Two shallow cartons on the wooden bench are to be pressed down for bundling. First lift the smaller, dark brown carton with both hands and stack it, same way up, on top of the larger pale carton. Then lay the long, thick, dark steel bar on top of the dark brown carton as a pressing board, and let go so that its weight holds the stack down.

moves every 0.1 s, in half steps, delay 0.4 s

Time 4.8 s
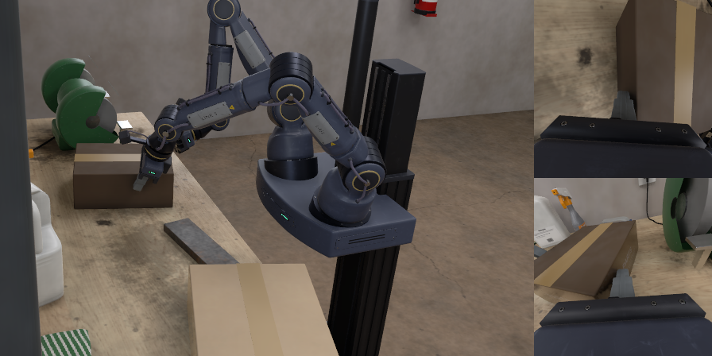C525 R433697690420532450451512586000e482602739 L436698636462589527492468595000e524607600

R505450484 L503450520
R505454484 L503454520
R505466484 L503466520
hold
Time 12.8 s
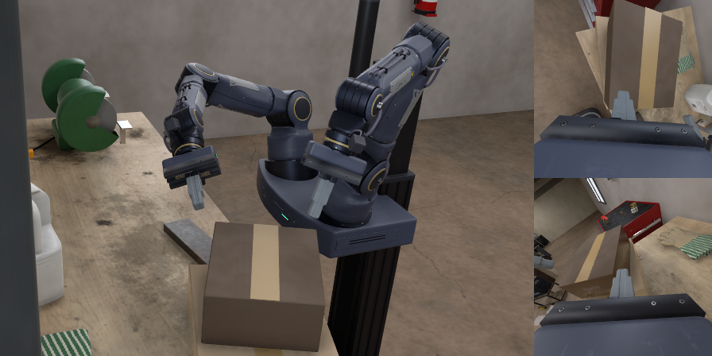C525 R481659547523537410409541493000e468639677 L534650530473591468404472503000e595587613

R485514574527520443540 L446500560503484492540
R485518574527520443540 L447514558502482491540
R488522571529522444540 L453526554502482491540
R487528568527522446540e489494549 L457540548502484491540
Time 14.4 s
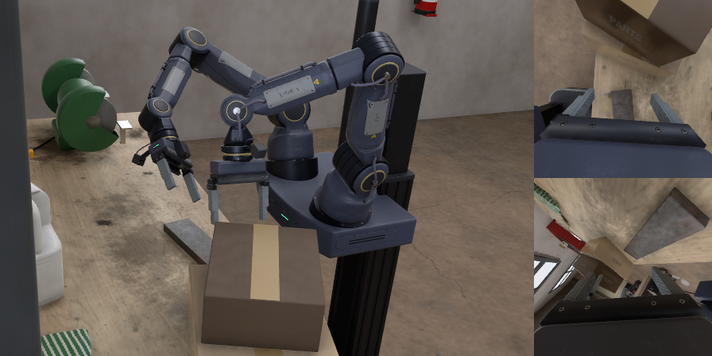C525 R469683602541553425552554566102e459627718 L501679565511594467410495457101e567591595

R499550519526520467500 L497556510496490495500
R500540510516512482500 L499544504498494496500
R502528504 L502532501
R503516502500500500500 L502516501
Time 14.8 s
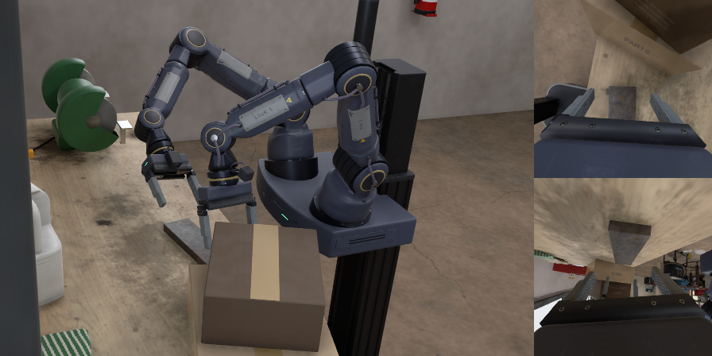C525 R467695611546555430577515562102e459627720 L498695568520592467416499446101e554596590

hold
hold
L502498501
hold
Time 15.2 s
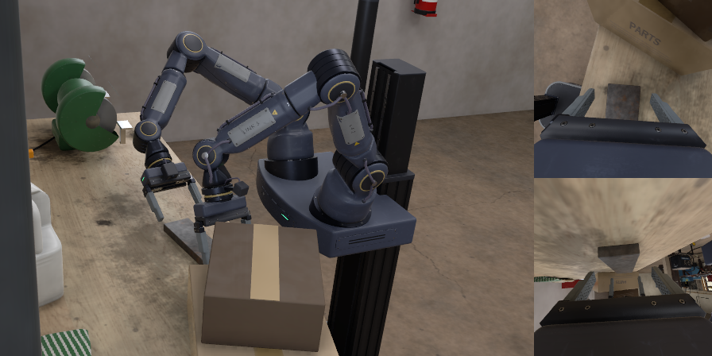C525 R467702613547556432582500557102e458629718 L498703569524591467418501443101e545601589

hold
hold
L503498500
hold
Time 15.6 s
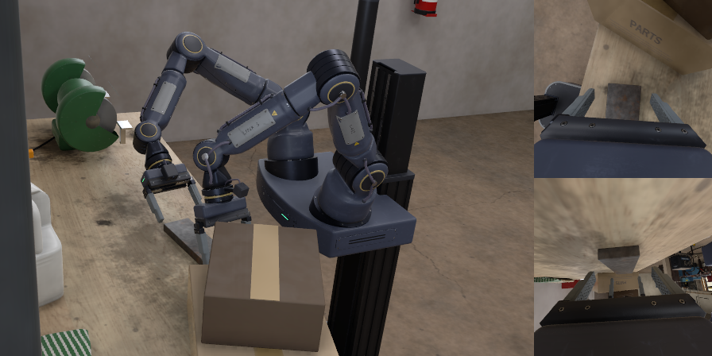C525 R467703613547556432582500557102e458630718 L498704569524591467418500443101e545601588

hold
hold
R500506500 L501508498
R501516498 L501516498
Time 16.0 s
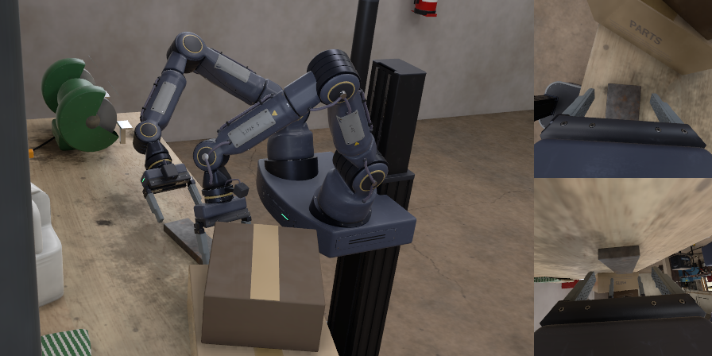C525 R467703613547556432582500557102e458630718 L498704569524591467418500443101e545601588

R501528498 L501526498
R500530500 L502530501
R502528501 L502528501
R502520501 L502520501
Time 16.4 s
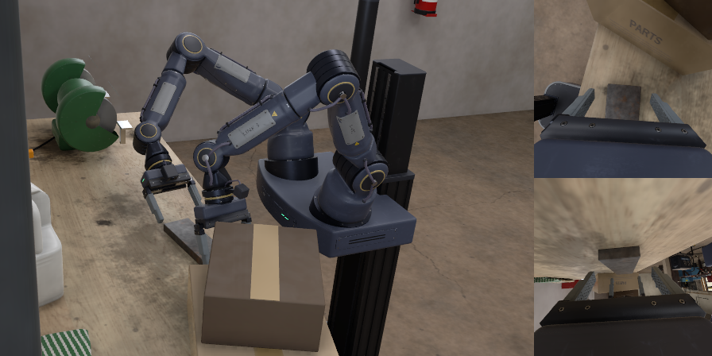C525 R467704613547556432582500557102e457630718 L498705569524591467418500443101e545601588

L502510501
R502502501
hold
R502498501500500500460 L502498501499500502460
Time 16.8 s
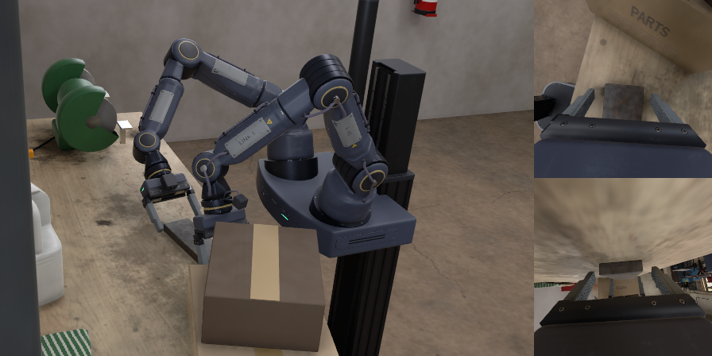C525 R467710612547556432582500557102e456634717 L498711568524591467418500443101e542603587

R502498501500500500460 L502498501499500502460
R502498501500500500460 L502498501500500500460
L500498503500500500460
R502498501500500500460 L500498503500500500460
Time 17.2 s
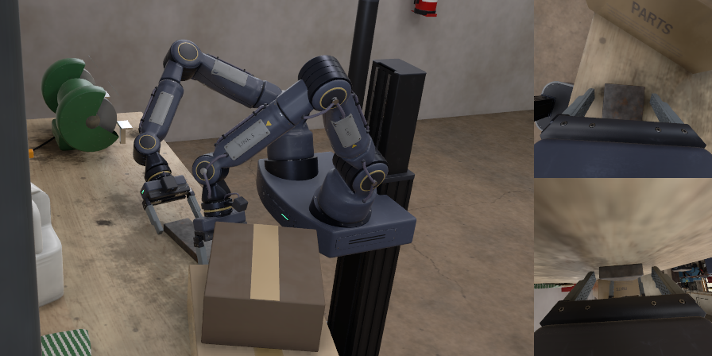C525 R467711612547556432582500557102e455635716 L498712568524591467418500443101e541604587

R502498501500500500460 L502498504500500500490
R503498502500500500460 L503498502500500500490
R503498502500500500490 L503498502500500500490
R503498502500500500490
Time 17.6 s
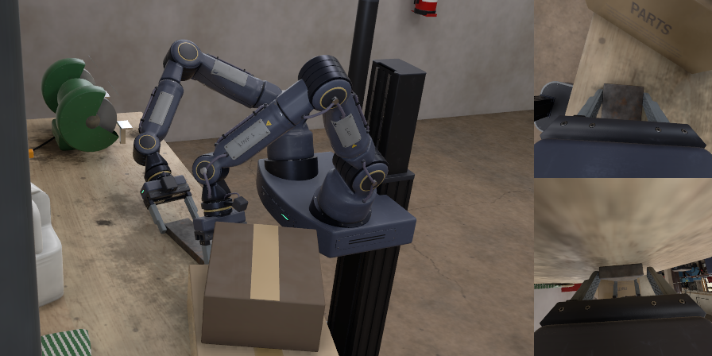C525 R467711612547556432582500557078e455635716 L498712568523591466418500443070e541604587

R503492502500500500490 L503494502
R503486502 L502486504
R503478502e502494507 L502478504
R503468502 L500468503
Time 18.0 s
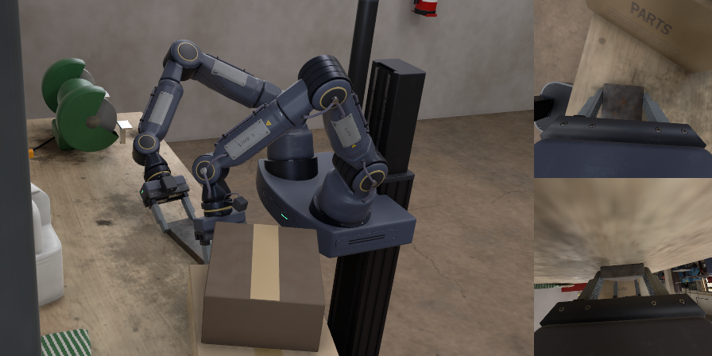C525 R467711612547556432582500557070e455635716 L498712568523591466418500443070e541604587

R500458503 L500456503
R499448504 L500452503
R499454504 L499450504
R500468503 L500462503e510496497
